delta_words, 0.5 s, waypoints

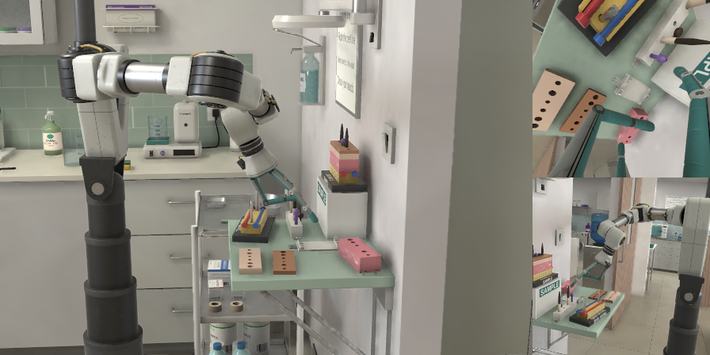R 55 531 1756, 43 90 6, 89 -43 13, 171, tips 0 53 154, 96 56 193, -96 56 194. Base. Camera 611, 0 23 97, 100 0 0

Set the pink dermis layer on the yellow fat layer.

R right 132 down 23 near 109 ccw 6 tipright 1 open 1t500500500i500500500m500500500 B500500500
